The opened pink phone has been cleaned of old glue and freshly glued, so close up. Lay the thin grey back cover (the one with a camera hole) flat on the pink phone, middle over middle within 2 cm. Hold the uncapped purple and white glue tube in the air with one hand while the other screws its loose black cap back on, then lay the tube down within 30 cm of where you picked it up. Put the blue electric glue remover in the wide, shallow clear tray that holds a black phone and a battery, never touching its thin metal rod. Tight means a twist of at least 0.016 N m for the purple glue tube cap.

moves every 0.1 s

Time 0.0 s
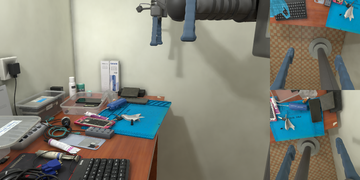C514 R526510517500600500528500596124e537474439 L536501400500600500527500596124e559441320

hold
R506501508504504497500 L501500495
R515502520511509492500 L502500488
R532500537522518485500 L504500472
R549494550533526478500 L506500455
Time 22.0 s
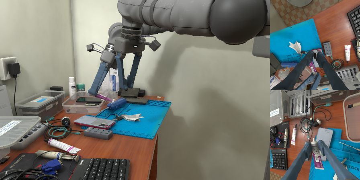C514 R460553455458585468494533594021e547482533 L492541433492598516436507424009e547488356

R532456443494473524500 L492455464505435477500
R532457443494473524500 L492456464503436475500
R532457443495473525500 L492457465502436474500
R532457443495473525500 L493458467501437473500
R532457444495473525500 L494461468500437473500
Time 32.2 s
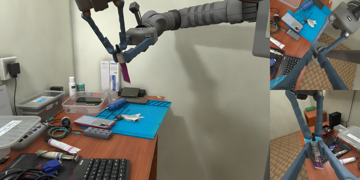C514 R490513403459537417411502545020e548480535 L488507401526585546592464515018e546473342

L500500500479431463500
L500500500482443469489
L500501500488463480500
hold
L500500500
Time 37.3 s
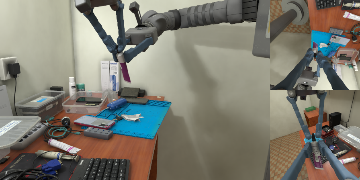C514 R490513403459537417411502545020e548480535 L489507401527585545407510536010e547464339

hold
hold
L500500500503509505500
L500500500505517509500
L500500500505517509500
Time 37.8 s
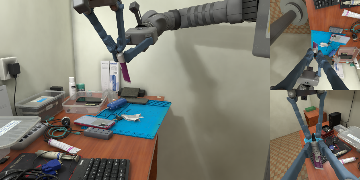C514 R490513403459537417411502545020e548480535 L488507401526585546410504544010e547464339

L500500500503510505522
L500500500501504502500
hold
hold
hold
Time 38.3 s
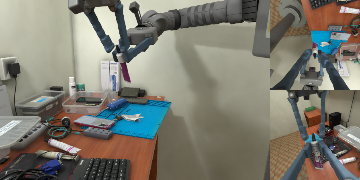C514 R490513403459537417411502545020e548480535 L488507401527585545413501549032e547463339

hold
L500499500
L499495497
R500502501500501499500 L497488494
R500510507502505495500 L493478488
R500521515503510489500 L491471485
R501536526506518481500 L491471485
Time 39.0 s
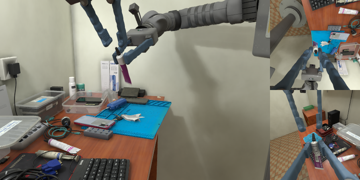C514 R490515405458540419413505548020e549481535 L487502398527585545413501549032e547459341

R501549535507525474500 L493476488
R502557541509529470500 L495485492
R502561543510531468500
R503561544510532467500
R504562544510532466500
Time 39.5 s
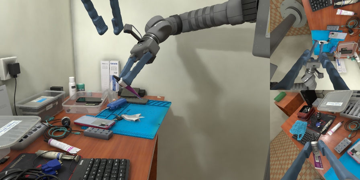C514 R490537420453566442444527578020e550486536 L485495395527585545413501549032e547454345

R504562545510532466500
R505562544510531467500
R505561542510530468500
R506558539510529470500
R505553531507522476500
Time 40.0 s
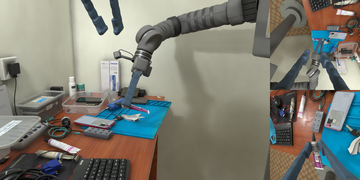C514 R492562438470591470496530595020e547489531 L485495395527585545413501549032e547454345

R504548520505515484500
R502542510
R500537504
R500531502
R500523500
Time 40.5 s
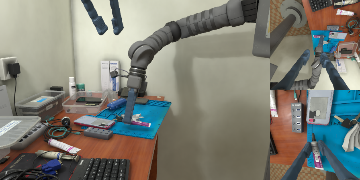C514 R493579443480595477512525596020e546495527 L485495395527585545413501549032e547454345

R500516500
R500510500500500500512
hold
hold
hold
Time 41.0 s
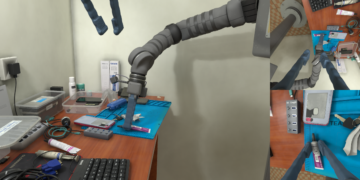C514 R493583443480595478512525596022e547497526 L485495395527585545413501549032e547454345

hold
hold
hold
hold
hold
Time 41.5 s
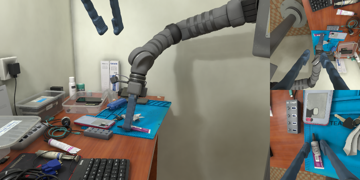C514 R493583443480595478512525596032e547497526 L485495395527585545413501549032e547454345

hold
R500494500
R500486500
R500473500
R499463502500502500524
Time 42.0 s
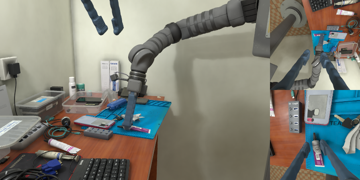C514 R493580443480595477512525596032e547495527 L485495395527585545413501549032e547454345

R497461510500509500500
R495467520501518499500
R492477534501530498500
R489486545502540497500
R487491552502547497500
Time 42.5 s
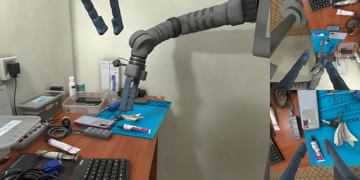C514 R491567452476596484538524589056e548489532 L485495395527585545413501549032e547454345

R487493555502550497500
R487494556502551497500
R488494557502551497500
R488494556502551497500
R488494556502551497500
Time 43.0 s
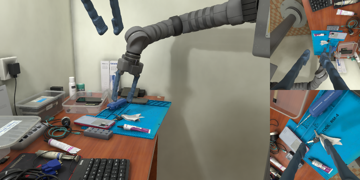C514 R486565474476597504588520543056e551487537 L485495395527585545413501549032e547454345

R488494556502550497500
R489494555502550497500
R489494555502550497500
R490494552502548497500
R491495543502540497500
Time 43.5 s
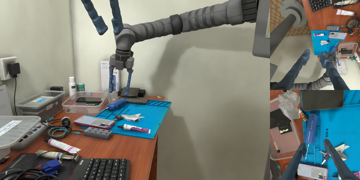C514 R481563496489598519596515477056e551485537 L485495395527585545413501549032e547454345

R494496532502530498500
R497498519501518499500
hold
hold
hold
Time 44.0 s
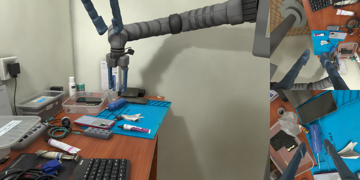C514 R479562505497598521586514451056e550485536 L485495395527585545413501549032e547454345

hold
R499508503
R499517505
R499528508500501500500
R499533509
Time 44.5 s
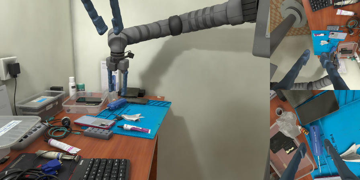C514 R479567506497598522586514451056e551487536 L485495395527585545413501549032e547454345

R499532508500501500500
R499529506
R500525503
R500521501
R500518500
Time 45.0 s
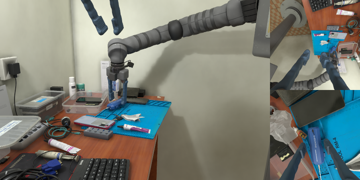C514 R479578508497598522586513451056e551492534 L485495395527585545413501549032e547454345

R500514500
R500509500
R500505500
hold
R500501500500500500478
hold
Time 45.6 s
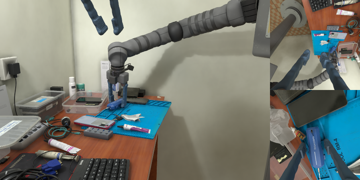C514 R479581508497598522586514451056e551494533 L485495395527585545413501549032e547454345

R500500500
hold
hold
hold
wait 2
R500493500
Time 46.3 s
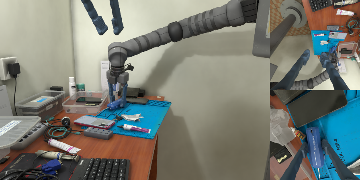C514 R479581508497598522586514451043e551494533 L485495395527585545413501549032e547454345

R500484500
R499470501
R497460502501499500500
R487460508501495502500
R475467515501490503500
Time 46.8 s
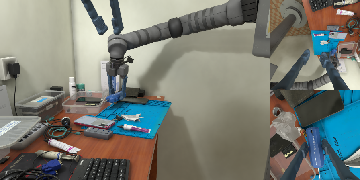C514 R478570509496597522586515452043e551489536 L485495395527585545413501549032e547454345

R460480524502484505500
R449489531502479507500
R443495534503476509500
R441497535503475510500
R445500533503477510500
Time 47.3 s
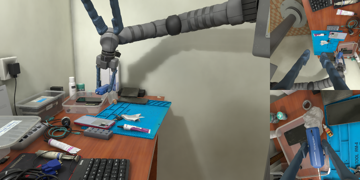C514 R459565520482596522595523477043e548487533 L485495395527585545413501549032e547454345

R452503529503480508500
R466507520502486506500
R480508512501491504500
R491507505
hold
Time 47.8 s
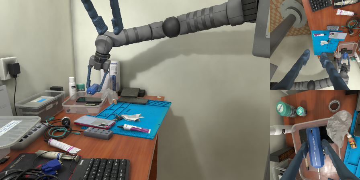C514 R446567528471594519595530496043e546489528 L485495395527585545413501549032e547454345

hold
hold
hold
R500507500
R500513500
R500520500
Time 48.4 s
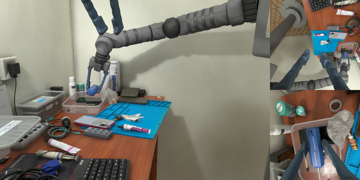C514 R446569528471594519595530496043e546490528 L485495395527585545413501549032e547454345

R499523500
R500521499
R500516500
R500511500
R500509500500500500515
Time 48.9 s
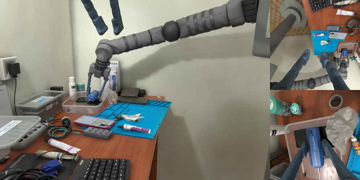C514 R446577528471594519595531496043e545494525 L485495395527585545413501549032e547454345

hold
hold
hold
hold
hold
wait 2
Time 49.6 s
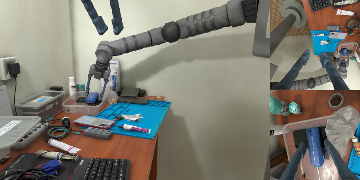C514 R445578528471594519595531496058e545495524 L485495395527585545413501549032e547454345

R502495499
R504487497
R507475495
R509464493
R510456494e510480522
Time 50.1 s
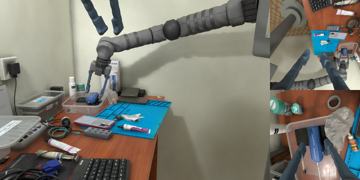C514 R447572527470594519595531496058e546491529 L485495395527585545413501549032e547454345

R509452494
R507457496
R504466497
R503480499
hold
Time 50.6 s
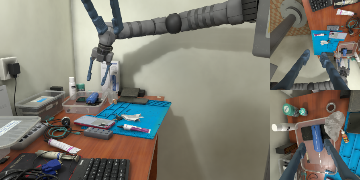C514 R450556525470594519595531496058e549484535 L485495395527585545413501549032e547454345

hold
hold
hold
hold
hold
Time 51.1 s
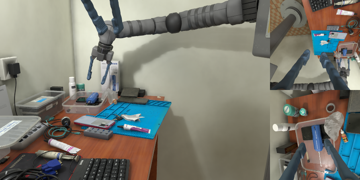C514 R450555525471594519595531496058e549484535 L485495395527585545413501549032e547454345

hold
hold
hold
hold
hold
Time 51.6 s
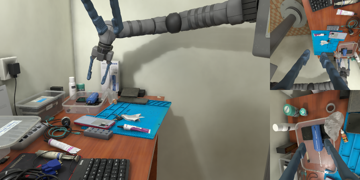C514 R450555525471594519595531496058e549484535 L485495395527585545413501549032e547454345

done
